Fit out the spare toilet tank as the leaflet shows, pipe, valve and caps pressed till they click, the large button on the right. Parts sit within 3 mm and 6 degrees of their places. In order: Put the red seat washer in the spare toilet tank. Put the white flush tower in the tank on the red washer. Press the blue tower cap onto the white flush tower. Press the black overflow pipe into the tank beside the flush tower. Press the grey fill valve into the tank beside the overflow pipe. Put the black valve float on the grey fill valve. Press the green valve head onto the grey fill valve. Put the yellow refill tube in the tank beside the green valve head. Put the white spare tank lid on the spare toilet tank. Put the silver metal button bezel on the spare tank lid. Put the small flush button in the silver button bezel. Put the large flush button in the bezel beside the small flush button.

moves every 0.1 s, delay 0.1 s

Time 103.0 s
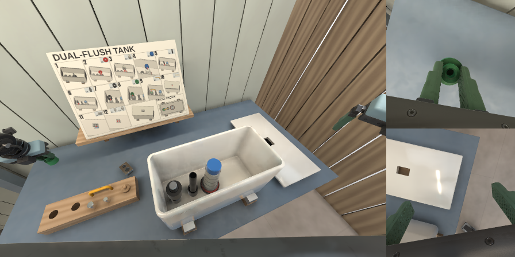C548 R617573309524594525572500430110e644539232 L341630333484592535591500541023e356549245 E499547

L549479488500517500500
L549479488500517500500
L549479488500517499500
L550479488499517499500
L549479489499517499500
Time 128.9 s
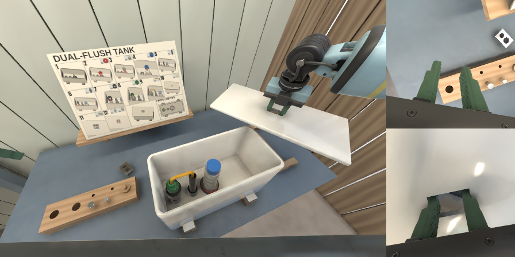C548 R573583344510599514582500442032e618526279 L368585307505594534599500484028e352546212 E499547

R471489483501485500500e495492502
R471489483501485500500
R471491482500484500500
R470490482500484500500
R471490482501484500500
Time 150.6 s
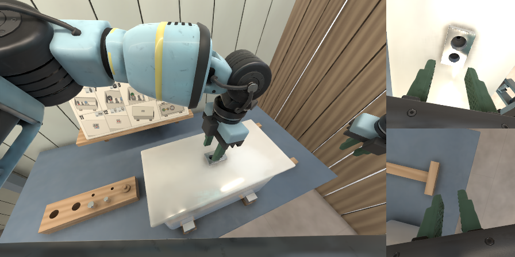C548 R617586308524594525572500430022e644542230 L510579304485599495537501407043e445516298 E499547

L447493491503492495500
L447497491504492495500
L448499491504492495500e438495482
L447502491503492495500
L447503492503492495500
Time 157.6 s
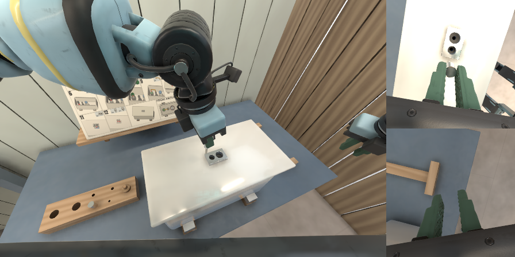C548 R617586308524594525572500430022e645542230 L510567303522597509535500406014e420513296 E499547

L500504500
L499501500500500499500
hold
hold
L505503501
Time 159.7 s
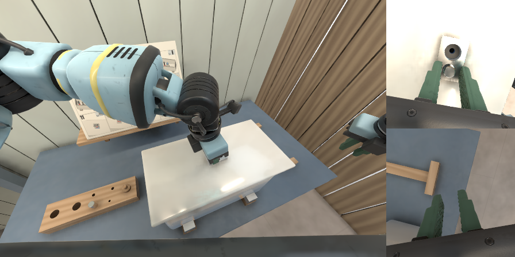C548 R617586308524594525572500430022e645542230 L515586304523597508535500406030e426521300 E499547

L496497501500499500500
L490488501500498500500
L478486500500496500500
L462494498500494500500
L451502497500492500500
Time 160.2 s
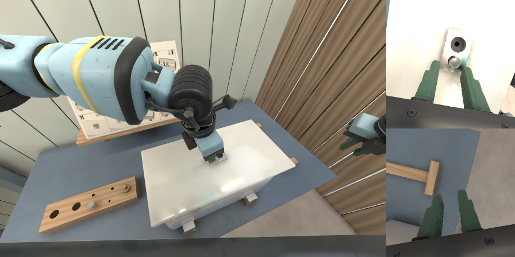C548 R617586308524594525572500430022e645542229 L509583305522597509538500407030e421519298 E499547

L448504497500491500500e451498482
L448504497499491501500
L449503497499492501500
L449503498500492500500
L448504498500491500500
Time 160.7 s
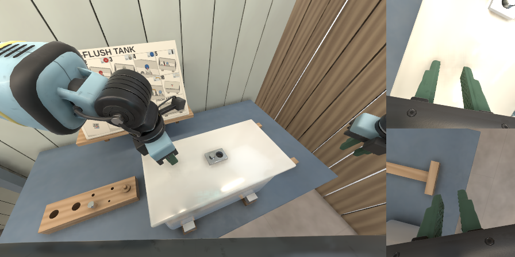C548 R617585308524594525572500430022e645542229 L479584303520597513553500415030e389521285 E499547

L448504497500491501517e456507465
L449504497500491501500e459508462
L450504498500492501500e463513461
L449505497499492500500e466515457
L449506497499491500500e468515454
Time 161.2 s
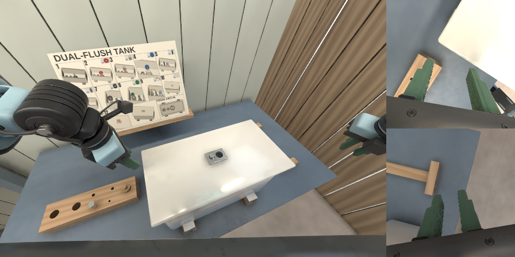C548 R617586308524594525572500430022e645542230 L450586302518597516567500425047e366528264 E499547

L449506496500491501500
L449508495500492501500
L450512494500492500500
L455519492500491500500
L464529487500491501500
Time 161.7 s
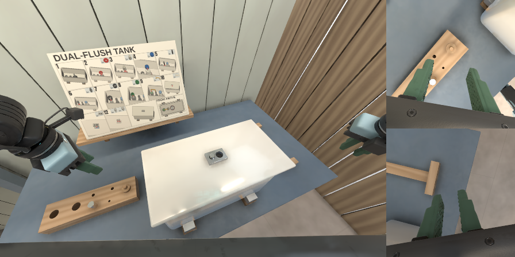C548 R617585308524594525572500430022e645542229 L422591300516597519578500437047e354539237 E499547

L472537482500491501500
L479541479500490501500
L483542479500489500500
L487543479500489500500
L491539483500492500500
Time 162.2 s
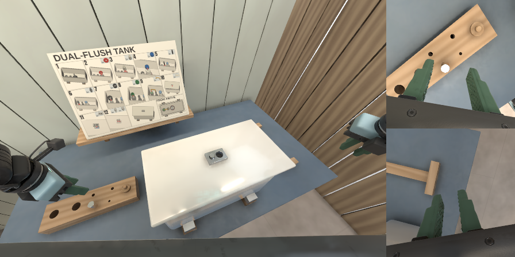C548 R617585308524594525572500430022e645542229 L410610291512597521587500451047e352546223 E499547

L495531491500496500500
L498520497
hold
hold
hold
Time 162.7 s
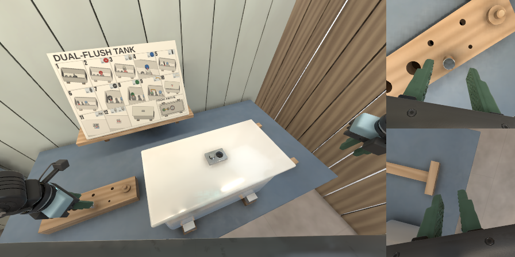C548 R617585308524594525572500430022e645542229 L407625287510597522591500458047e352547220 E499547

L500500500
L500505501
L500513500500499501500
L500519500
L499522500
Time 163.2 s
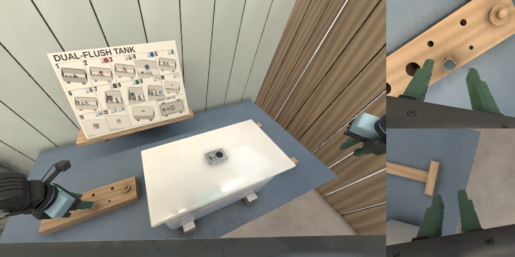C548 R617585308524594525572500430022e645542230 L407627287510597522591500459047e352547222 E499547

L500519500
L500514500
L500508500
hold
hold
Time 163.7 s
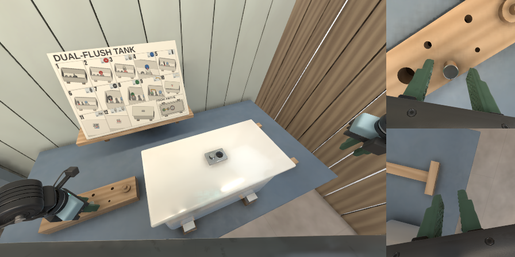C548 R617585308524594525572500430022e645542229 L407636287509597522591501459047e353548227 E499547

L500500500500500500460
L500500500500500500460
L500500500500500500461
hold
hold
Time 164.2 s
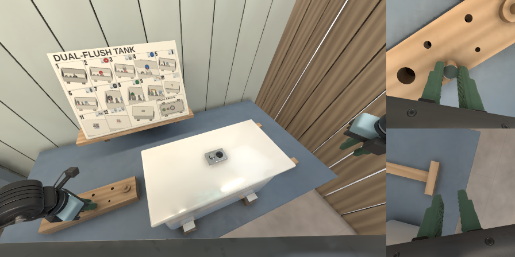C548 R617585308524594525572500430022e645542229 L407636287509597522591501459020e353548227 E499547

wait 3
L500488500
L500475501
L500468501
L499464503500501500500
L497459507500504500500
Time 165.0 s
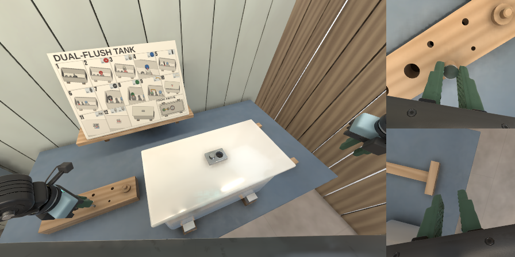C548 R617585308524594525572500430022e645542230 L407625287509597522591501459020e352547220 E499547

L495455512500506500500
L495452514500507500500
L497451514500507500500
L501450514500507500500
L507451513500507500500
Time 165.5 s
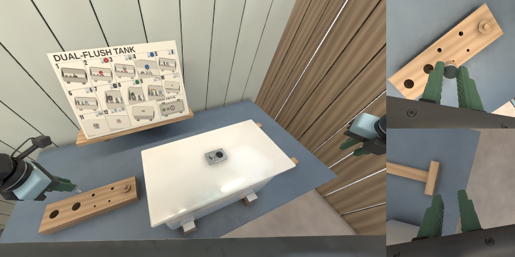C548 R617585308524594525572500430022e645542230 L405599293512597521586501449020e352544220 E499547

L520456509500506500500
L532463505500505500500
L540470502499505500500
Re500500499 L545474501499504500500e509479542
L547478501500503500500e512475543
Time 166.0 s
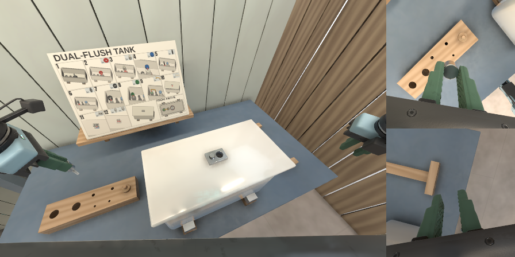C548 R617585308524594525572500430022e645542230 L420578296514597519580501440020e355537239 E499547

L548481501500504500500
L550486502500505499500
L551488504500506499500
L551490506500507499500e532478546
L551492508500508500500e534478543
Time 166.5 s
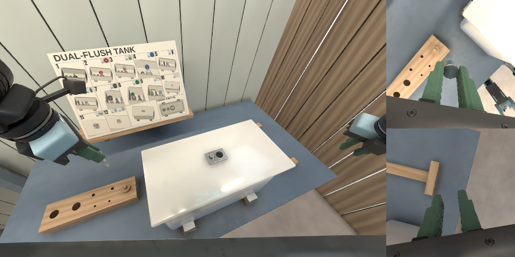C548 R617585308524594525572500430022e645542230 L445569297515597518575501434020e365527260 E499547

L552494509500509500500e539482542
L551497509500510499500e541488538
L551497511501510499500e543489534
L551498512501510499500
L551499512500511499500
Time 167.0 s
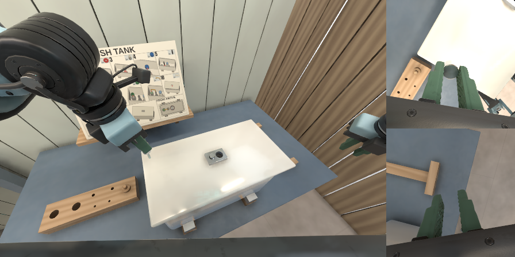C548 R617585308524594525572500430022e645542230 L473566301518597515562501422020e387517282 E499547

L551499512500511500500
L551499512501511500500
L551499512501511499500e546498517
L550499512501510499500e545498513
L546501511501509499500
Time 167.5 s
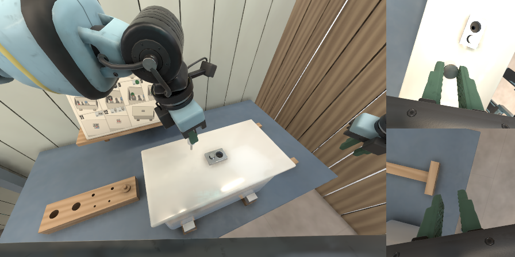C548 R617585308524594525572500430022e645542230 L502566307521597511545501411020e413516295 E499547

L532510507500507500500
L515515504500504500500
L504512502
L500504501501500499500
hold
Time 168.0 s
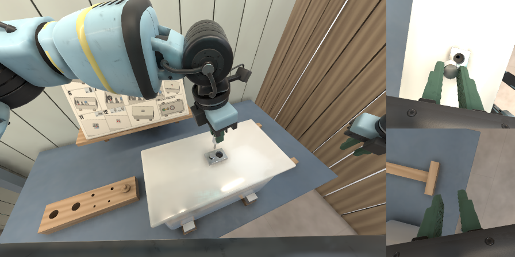C548 R617585308524594525572500430022e645542229 L517570310522597509535501406020e427519299 E499547

hold
L506499494
L511500489500501500500
L510505491
L505510495
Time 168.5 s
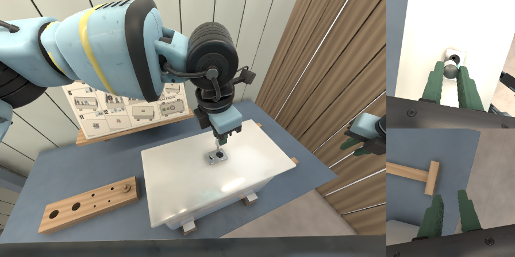C548 R617585308524594525572500430022e645542229 L519570308523597510535501406020e429518299 E499547

L501512498
L499512500
L500518500
L500524500
L500521499
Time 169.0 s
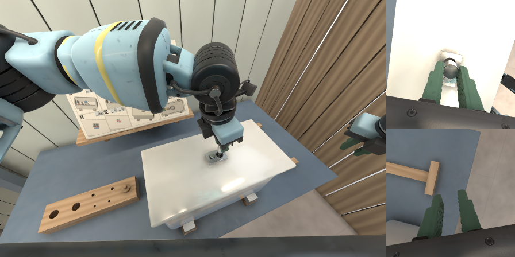C548 R617585308524594525572500430022e645542229 L520577307523597510534501406020e431522300 E499547

L500515500
L500512500
L500509499
L500505499
hold
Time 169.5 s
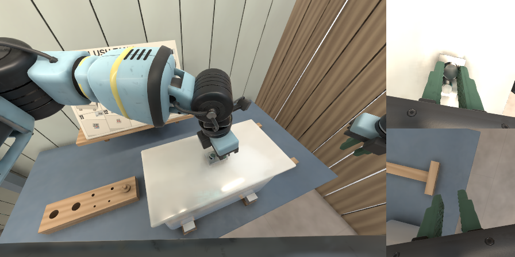C548 R617585308524594525572500430022e645542229 L520586307523597510534501406020e431526301 E499547

hold
L500502500500500500515
hold
hold
hold
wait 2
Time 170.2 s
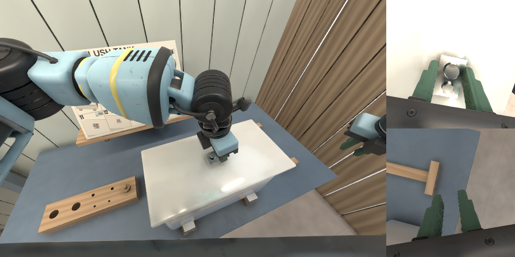C548 R617585308524594525572500430022e645542229 L520586307523597510534501406034e431526301 E499547

L499495499
L497483498
L487476496e486485495
L471477489e470483492
L459482484
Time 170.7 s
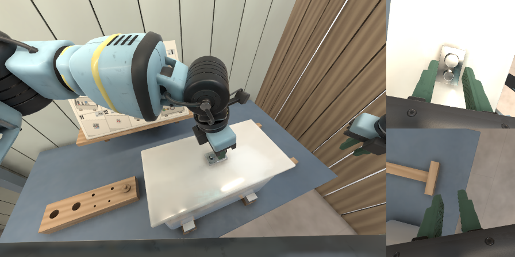C548 R617586308524594525572500430022e645542230 L516579305523597510534502406035e428523300 E499547

L454486483499500500500
L454486483
L455487482
L461489484
L470492488
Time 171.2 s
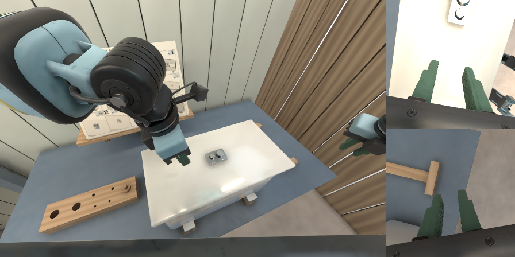C548 R617586308524594525572500430022e645542230 L492571296523597510534501406035e404519293 E499547

L482495493e484496489
L492498498
hold
hold
hold
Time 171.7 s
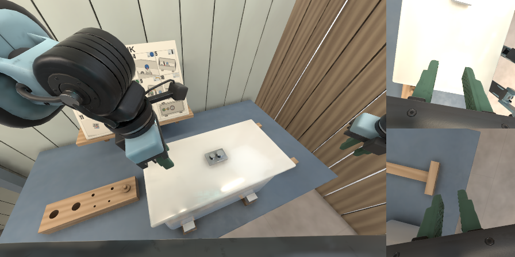C548 R617585308524594525572500430022e645542229 L485569294523597510534501406035e395518288 E499547

hold
hold
hold
hold
hold
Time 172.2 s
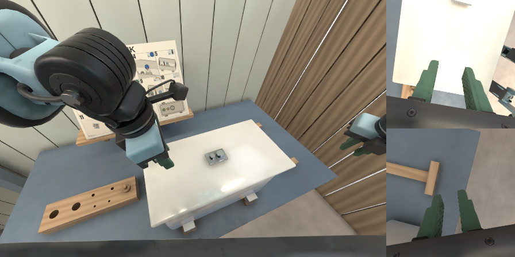C548 R617585308524594525572500430022e645542229 L485569294523597509534501406035e395518288 E499547

hold
hold
hold
hold
hold
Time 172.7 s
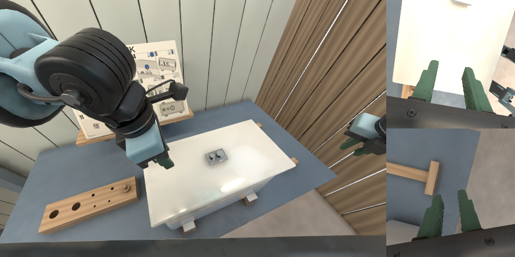C548 R617585308524594525572500430022e645542229 L485569294523597509534501406035e395518288 E499547

done
